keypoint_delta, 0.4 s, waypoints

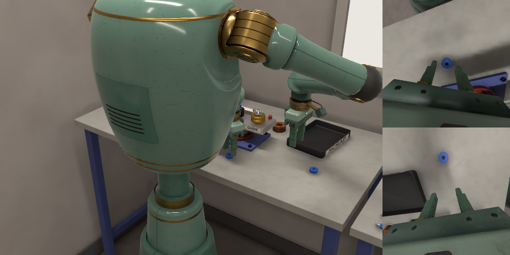R 335 704 1251, 0 100 0, -64 -1 -77, 44. L 115 760 1299, 0 100 1, -38 0 92, 44. Base. Camera 798, -1 46 89, 100 3 0

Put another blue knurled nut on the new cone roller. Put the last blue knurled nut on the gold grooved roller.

R548551448470499515530500487 L498500501502500499502499499 B500500500
